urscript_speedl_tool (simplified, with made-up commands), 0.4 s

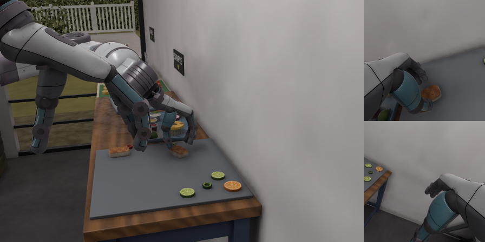R -139 184 466, 1 100 0, 100 -1 9, 119, tips 21 -14 152, 30 130 154, 6 130 155. L -24 436 1059, 0 100 1, -81 0 -58, 52, tips 21 -22 153, 33 -94 155, 9 -94 155. Camera 496, -1 33 94, 100 3 0

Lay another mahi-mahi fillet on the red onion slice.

right: speedl(in_tool([0.000, 0.000, 0.000, 0.00, 0.00, 0.00]), a=5)
right: rq_move(0)
right: set_thumb([0.000, 0.000, 0.000])
right: set_index([0.000, 0.000, 0.000])
right: set_middle([0.000, 0.000, 0.000])
left: speedl(in_tool([0.001, 0.000, 0.050, 0.00, 0.00, 0.06]), a=5)
left: rq_move(155)
left: set_thumb([0.000, -0.003, 0.000])
left: set_index([0.000, 0.007, 0.000])
left: set_middle([0.000, 0.004, 0.000])
